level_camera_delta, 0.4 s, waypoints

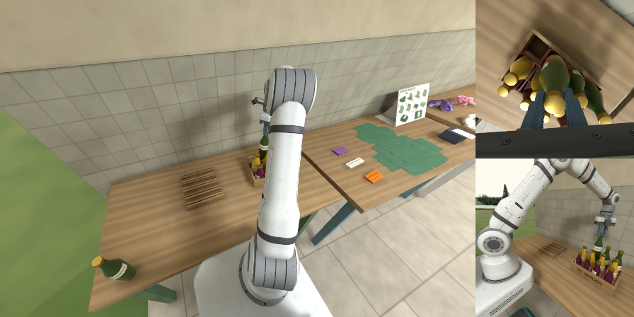R 154 498 698, 0 100 0, 52 0 86, 25. Base. Camera 769, 0 71 71, 100 0 0

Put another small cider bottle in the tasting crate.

R500531499500500500475
